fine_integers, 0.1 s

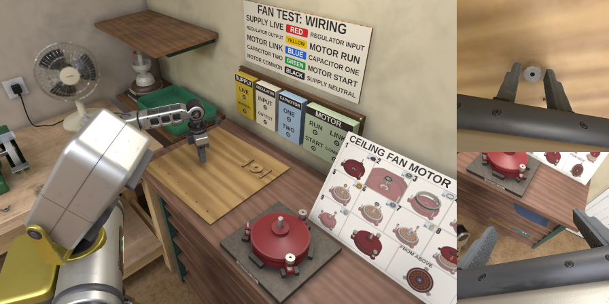R 269 -259 263, 66 46 -59, 74 -52 42, 110. L 363 530 36, 0 0 -100, 8 -100 0, 34. Base. Camera 267 -515 831, 15 78 -60, 97 -24 -7
26893,-25929,26267,-23206,-15243,-14049,11000,36275,53037,3550,-31362,-1214,0,3408,0,0,0

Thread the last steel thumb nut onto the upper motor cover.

26886,-25932,26268,-23205,-15242,-14052,11000,36278,53025,3108,-31362,-1219,-23,3408,-1,1,0
